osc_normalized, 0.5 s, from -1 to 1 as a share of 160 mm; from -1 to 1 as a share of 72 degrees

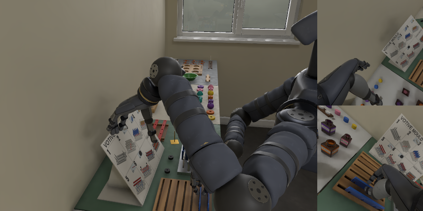R 352 135 62, 0 0 -100, 93 37 0, 1, tips 15 34 125, 16 58 126, 6 44 74, -10 41 66, -21 39 59. L 450 399 426, 0 0 -100, -100 0 0, 96, tips 15 12 123, 21 -106 124, 4 -106 125, -13 -107 122, -28 -104 102. Base. Camera 42 937 813, 48 -78 -41, -85 -52 -1

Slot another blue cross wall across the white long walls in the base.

[-0.001, 0.001, -0.036, 0.000, 0.000, 0.000, 1.00, -0.001, 0.025, -0.010, 0.005, -0.031, -0.007, 0.000, 0.000, -0.013, 0.000, 0.000, -0.010, -0.001, 0.000, -0.006, 0.000, 0.000, 0.000, 0.000, 0.000, 0.000, -1.00, 0.000, 0.000, 0.000, 0.000, 0.000, 0.000, 0.000, 0.000, 0.000, 0.000, 0.000, 0.000, 0.000, 0.000, 0.000, 0.000, 0.000, 0.000]
